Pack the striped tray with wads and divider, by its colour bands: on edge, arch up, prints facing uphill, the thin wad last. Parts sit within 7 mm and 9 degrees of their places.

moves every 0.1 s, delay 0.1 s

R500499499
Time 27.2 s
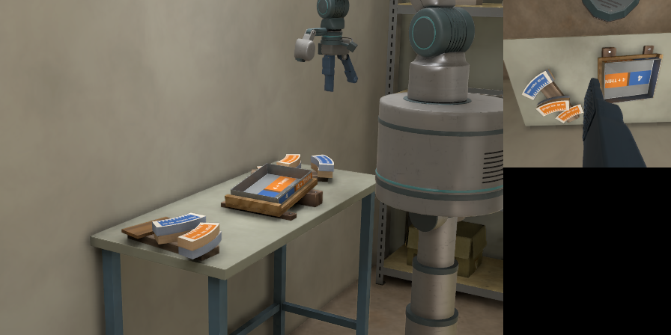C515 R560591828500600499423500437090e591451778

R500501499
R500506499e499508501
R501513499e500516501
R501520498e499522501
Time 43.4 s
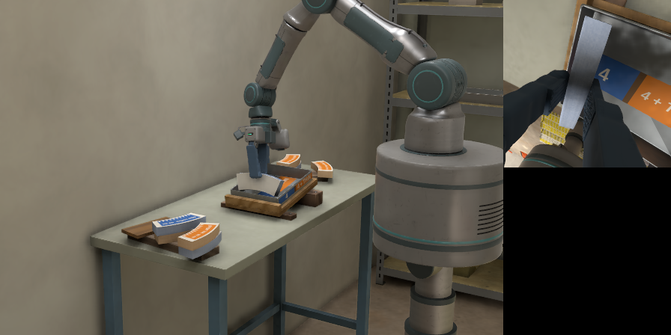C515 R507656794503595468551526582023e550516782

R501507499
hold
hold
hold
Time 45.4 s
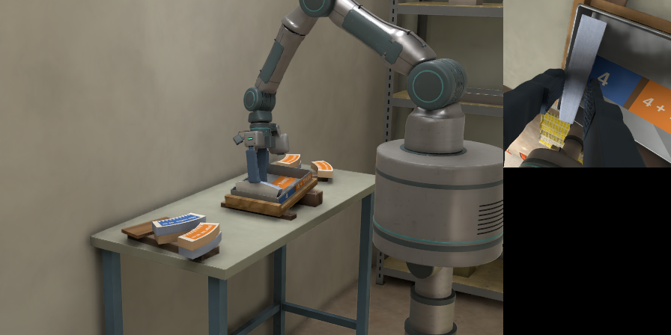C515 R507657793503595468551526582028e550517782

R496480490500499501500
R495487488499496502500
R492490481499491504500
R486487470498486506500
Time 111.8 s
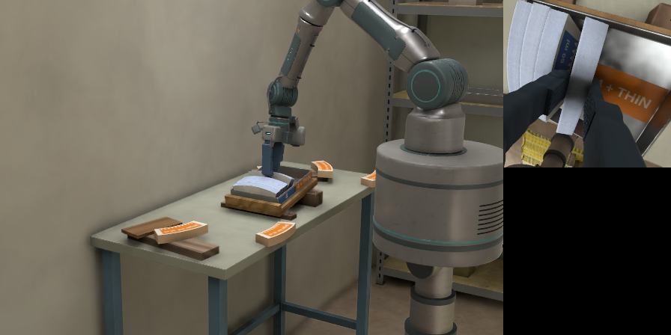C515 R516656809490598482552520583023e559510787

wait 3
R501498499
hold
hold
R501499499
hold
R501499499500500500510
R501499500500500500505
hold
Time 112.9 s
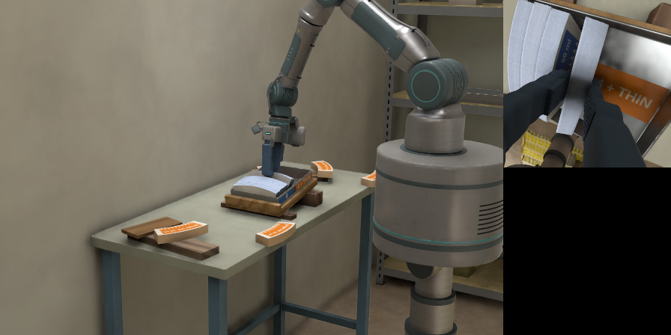C515 R516656808490598483552520583023e559510787

hold
R501497499
R500492498
R500486497
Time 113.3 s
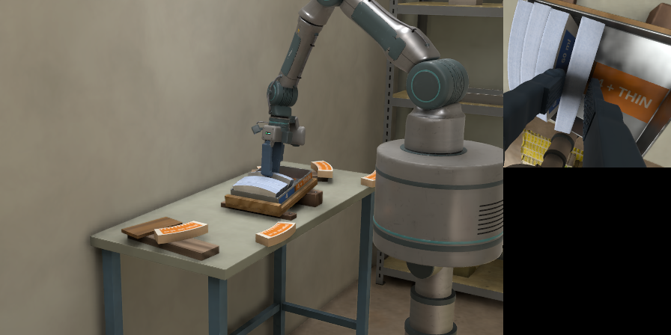C515 R516656808490598482552520583028e559510787

R498481494
R496479491
R493483489499503499500
R489490487498508498500
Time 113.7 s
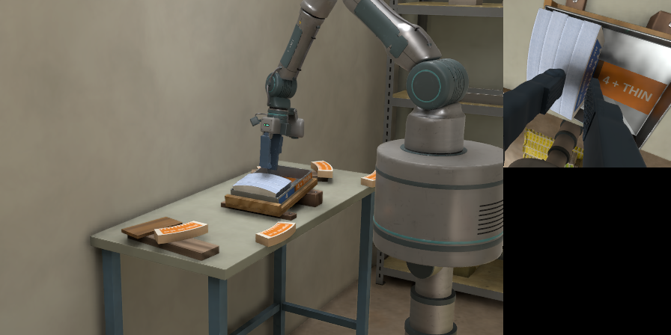C515 R514648806490598483552520583028e561506783

R480493478497515496500
R471492467495522494500
R461497456494528492500
R455505450494533491500
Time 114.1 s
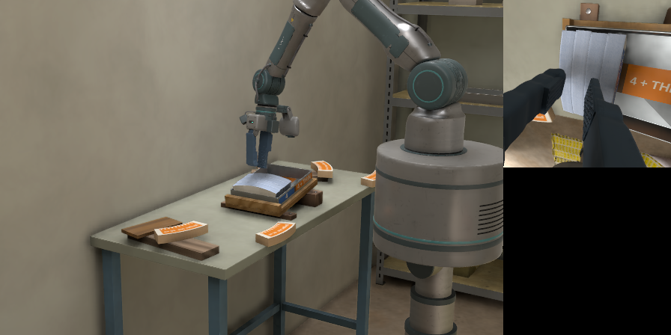C515 R504645795492598480573519566028e557505777

R452509447494536490500
R451509447494537490500
R451509447495538490500
R451509447495538491500
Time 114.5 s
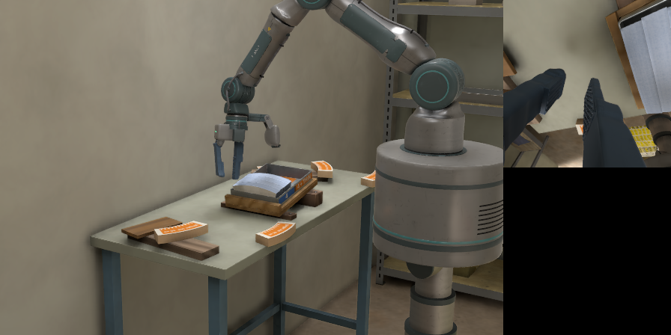C515 R484650773496597476598509519028e545512766

R451509447495538492500
R451509447495539492500
R452509448495539492500
R454508450495537492500
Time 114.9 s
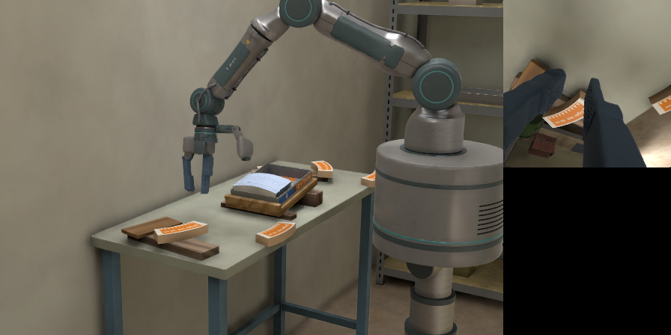C515 R463654751496596474593494464028e533522754

R463506461496529494500
R475503474497520497500
R488500488498511500500
R497499496
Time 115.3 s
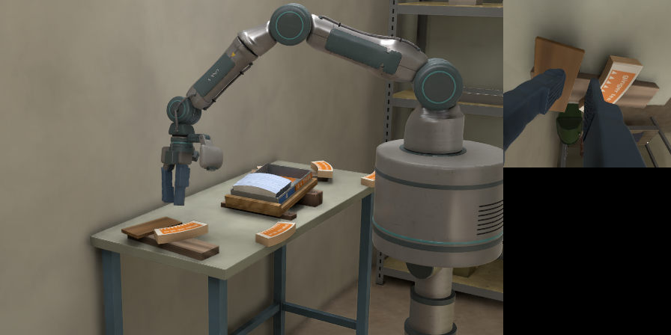C515 R449657736494596472572484432028e526533745

hold
hold
R501502500500500500540
R501506500500500500540
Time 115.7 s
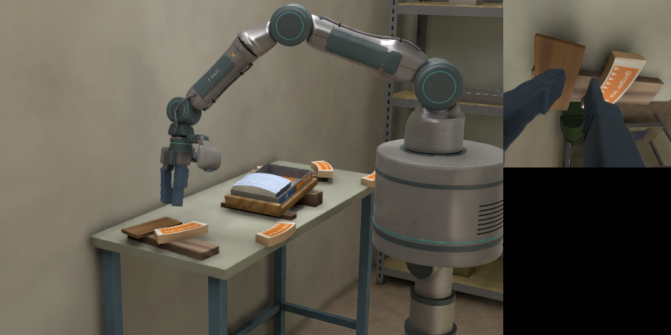C515 R448657735493596471571485431028e526533744

R501512499500500500540
R501518498500501501540
R500521497500501501536
R501522497
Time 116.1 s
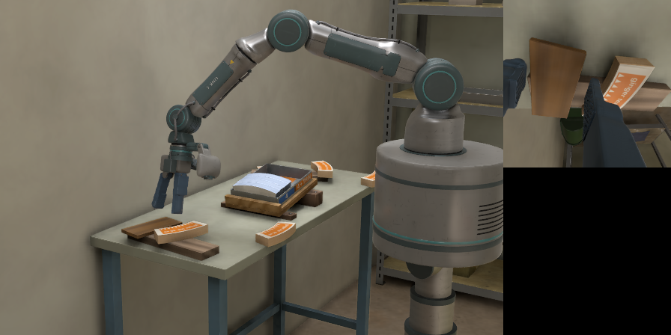C515 R448664735493596471571485431075e525537744

R501522497
R501523497
R500522498500501500500
R500521499
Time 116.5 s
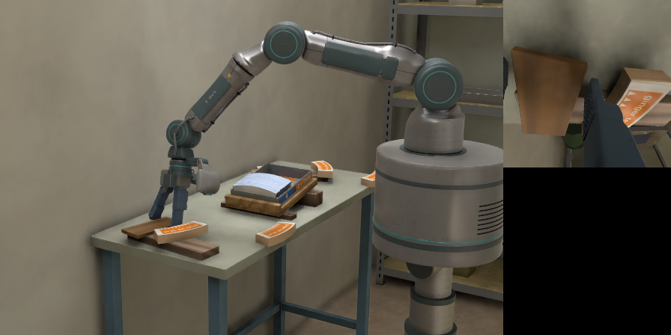C515 R448674734493596471570485431085e522545744

R500514500
R500508501
hold
hold
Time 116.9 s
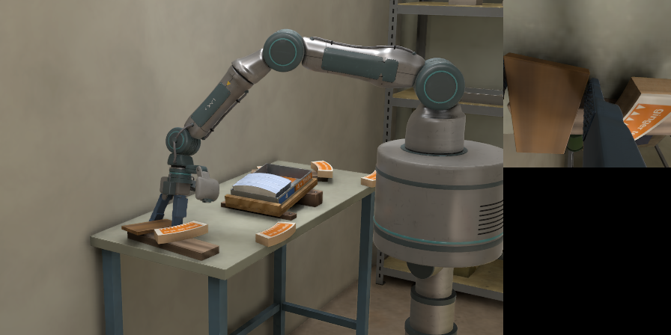C515 R448678734493595471570484430086e521550744

R500505501
R499501501
R499495502
R500488504
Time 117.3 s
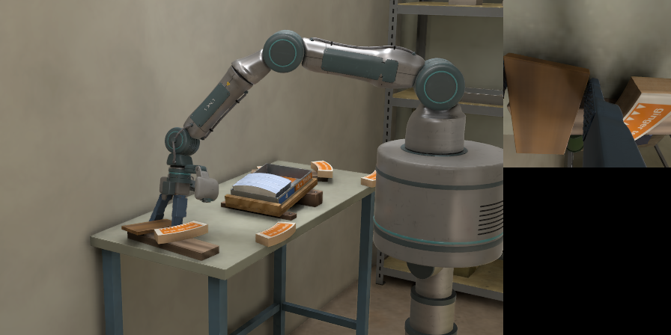C515 R448678734494596471570484430085e521551744

R504484506
R507485507
R506489506
R504493504
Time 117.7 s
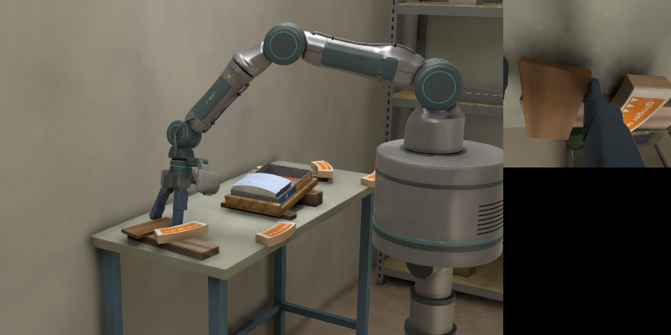C515 R448673736492595471570484430085e522546745

hold
R502497501
hold
hold
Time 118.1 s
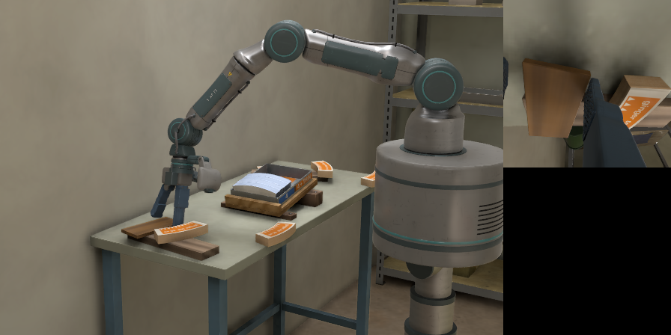C515 R449672737492596471570484430086e523544746

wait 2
R502499500500500500460
R502499500500500500460
R501499500500500500460
R501498500500500501460
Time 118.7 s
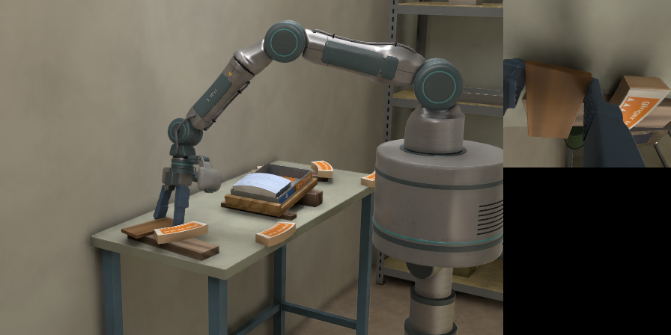C515 R449672737493596471570484430071e523544746

R501498500500500501490
R502498500500500500490
R501498500500500500490
hold
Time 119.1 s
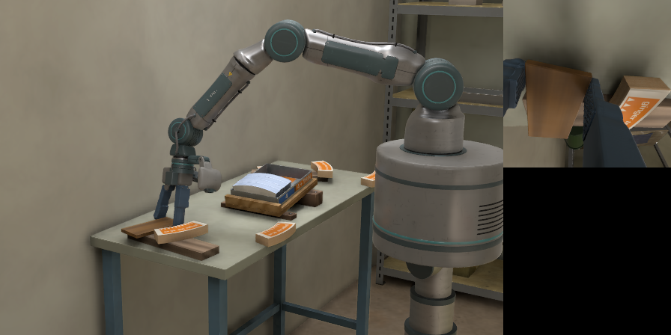C515 R449672737492595471570485430070e523544746

R503494500499500500500
R505488502498502500500
R512477508495507500500
R521465514490512501500
R532458523486519502500
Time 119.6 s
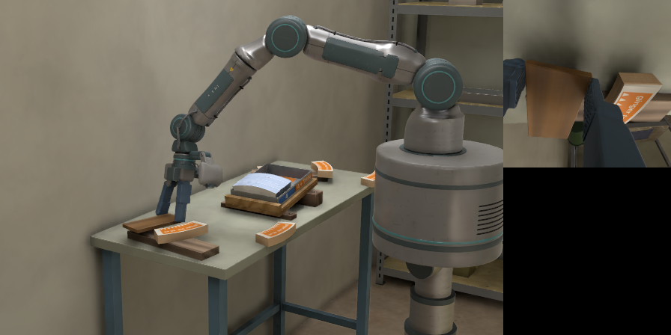C515 R451668739491595469567482428070e525539748

R542458531482527502500
R549463536482534502500
R551467539484537502500
R551472541488538502500
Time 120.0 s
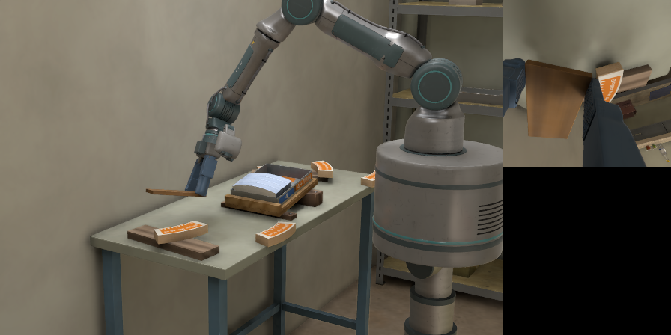C515 R466651751473585455537466414070e538519761

R551476543491539502500
R552481544495540501500
R553484544498540499500
R554489545501538497500
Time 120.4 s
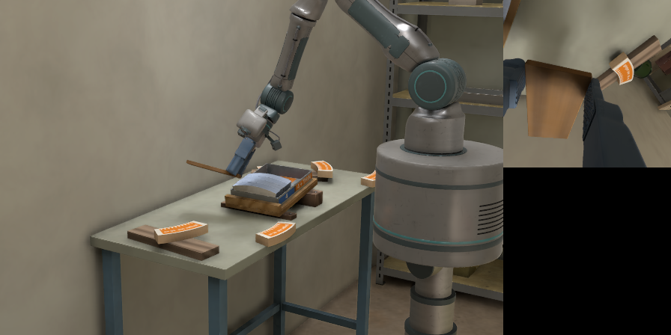C515 R488641769447578467486454412070e555503771

R554493545503537496500
R554497546504536494500
R555501546504536492500
R556505546504535491500
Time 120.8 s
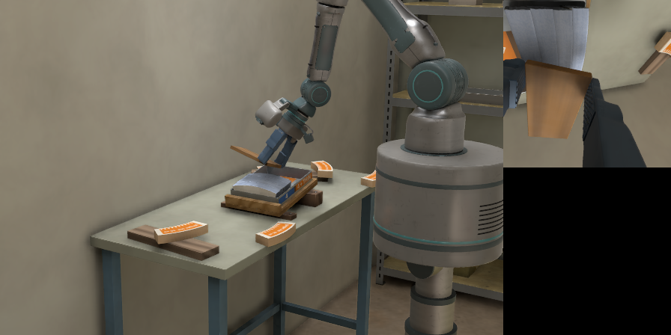C515 R510638788442582500440458432070e568493772

R557508545503535490500
R557512545502535489500
R557515544500535489500
R557520543498536490500
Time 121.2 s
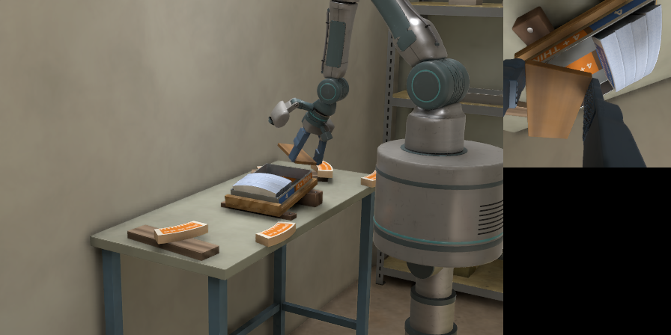C515 R534641807462588528409470470070e574491775

R557523543496538492500
R553528540495537494500
R546534535494534497500
R536540526495528499500
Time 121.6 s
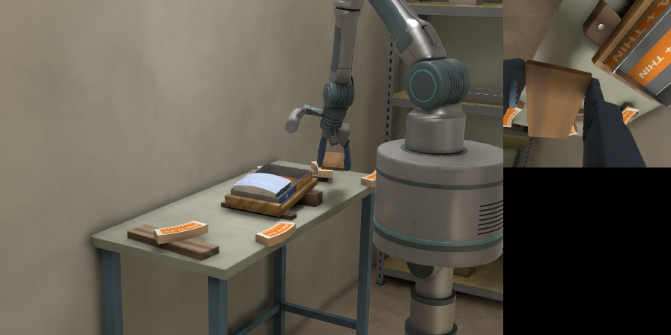C515 R558651825490593534404482522070e576497787

R524545518497519501500
R512544510499511501500
R504539504
R500528501500501500500
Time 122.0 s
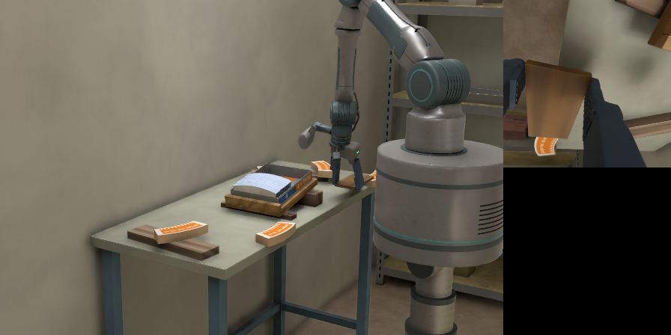C515 R569669833500595530416484551070e576513803

R499517500
R500507499
hold
hold
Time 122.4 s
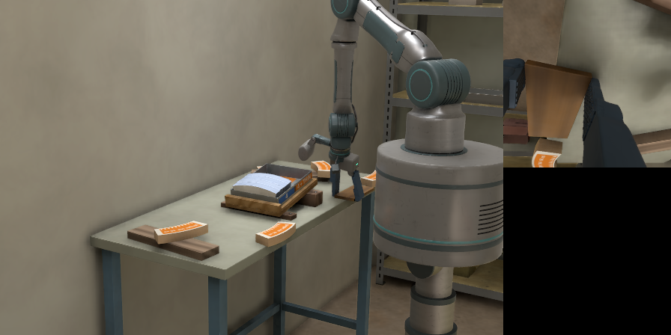C515 R569677833501596529416485552070e574520807

R500503499501500501510
R500503499501500501509
hold
hold
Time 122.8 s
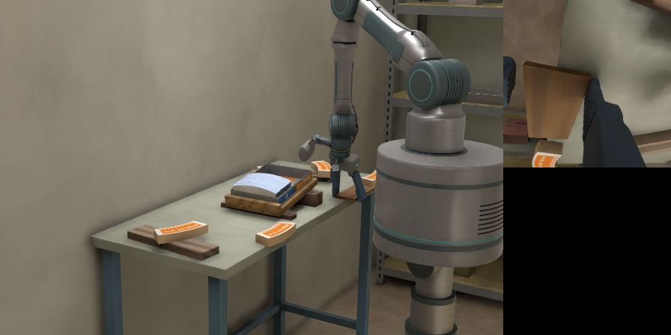C515 R570678833501596529416485552079e574521807

R500501500501500501500
R500499500502500503500
R501495500503500507500
R502490500504500512500
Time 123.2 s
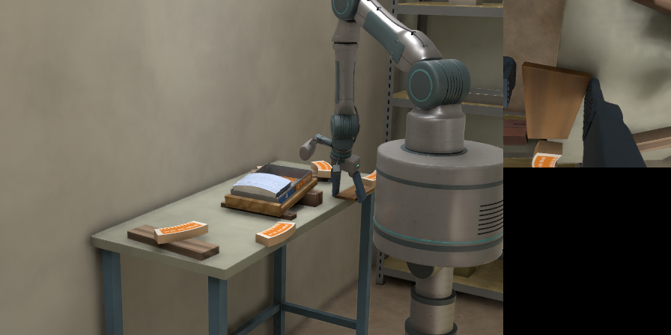C515 R569677833498595531417481552079e574521807

R507488503504499516500
R514490507504498518500
R520492511504497518500
R523493512504497518500
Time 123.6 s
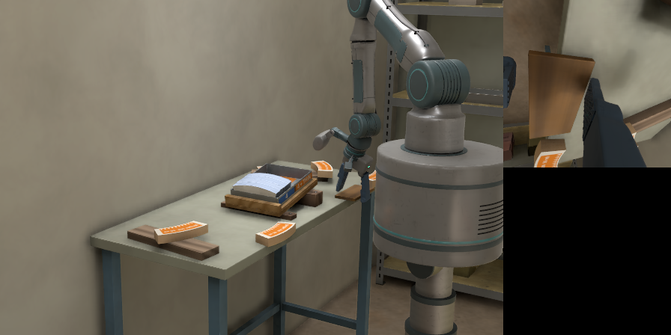C515 R573673836476590536423459549079e586520812

R522495512506496519500
R519495510507495521500
R514497506510495524500
R507498503512495528500
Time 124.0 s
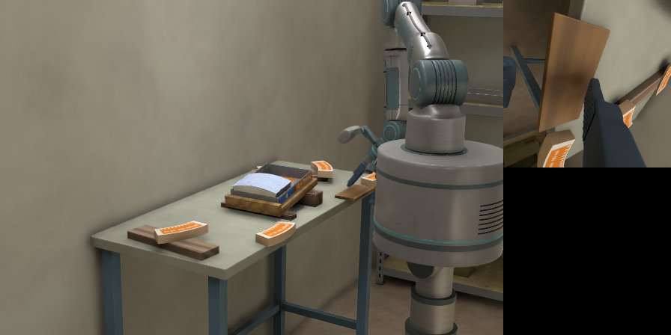C515 R582672841449575541436435540079e611526822

R503498499512495526500
R501498498510497520500
R500498497507498512500
R499499498503499505500
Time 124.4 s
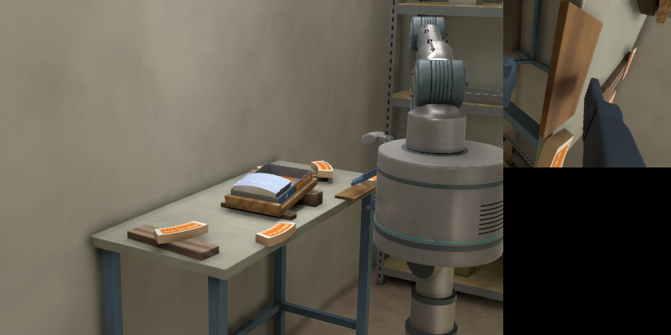C515 R583671841426548548460412526079e633546829

hold
hold
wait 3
R499500499
hold
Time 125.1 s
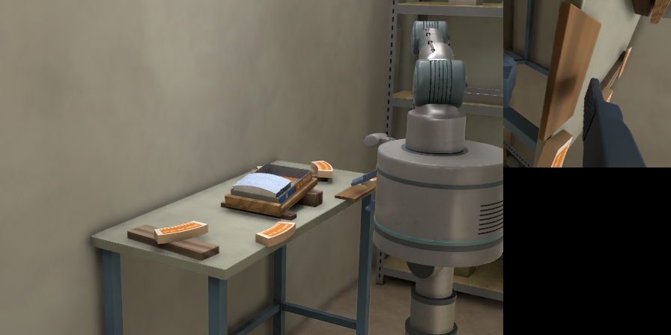C515 R583671841425545548462411525079e635549829

hold
hold
R500498499500500500460
R500498499500500500460
R500499499500500500460
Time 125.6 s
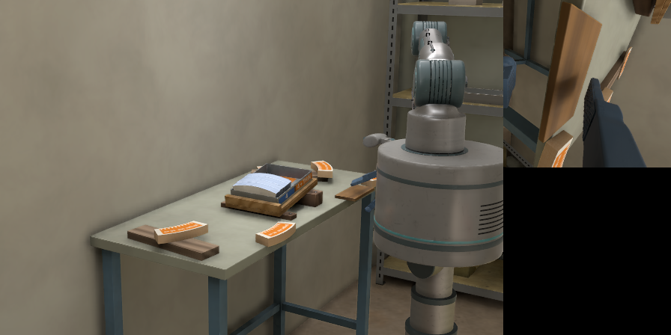C515 R583671841425545548462411525079e635549829

R500499499500500500460
R500499499500500500460
R500498498501500500461
hold
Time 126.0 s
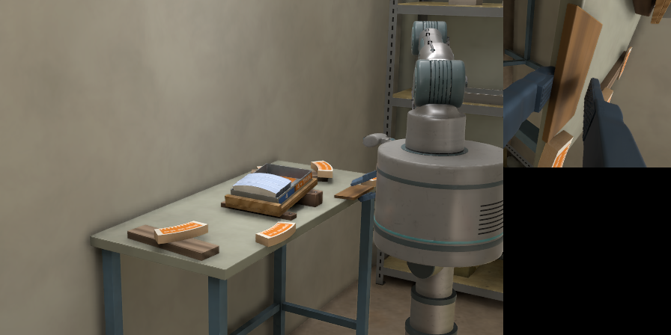C515 R583671841425545548462411525030e635549829

R500499499500500500500
R500498499
R499491499
R498482498499500499500
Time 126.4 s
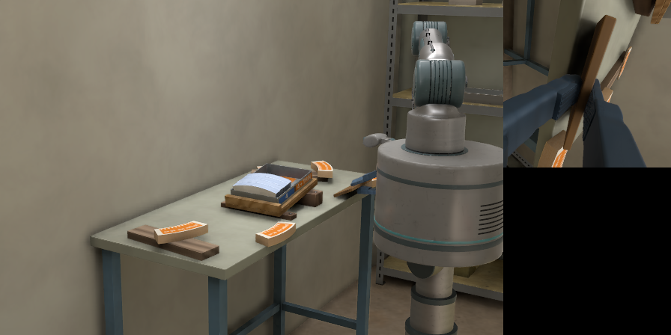C515 R583671841425545548462411525009e635549829

R492467496494502495500
R484454493489505491500
R474450489484510487500
R468453486480516484500
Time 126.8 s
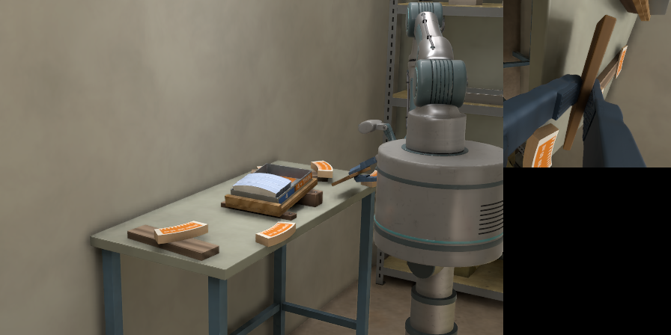C515 R580659840430554546457416534009e626530824

R463457484478524486500
R459460482477532490500
R454464480477534492500
R449470478477528492500
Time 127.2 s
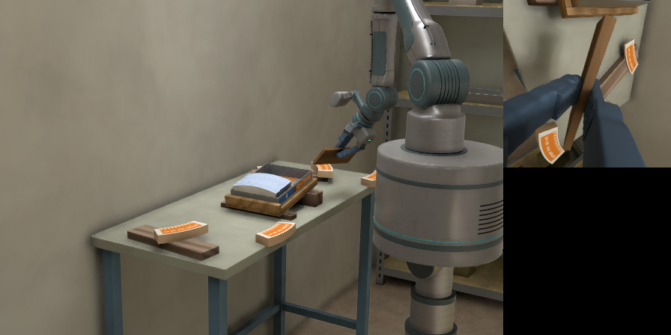C515 R565641834458580543461441571009e597495796

R446477475476519491500
R446487475475512488500
R447495475473512488500
R444505473472521493500
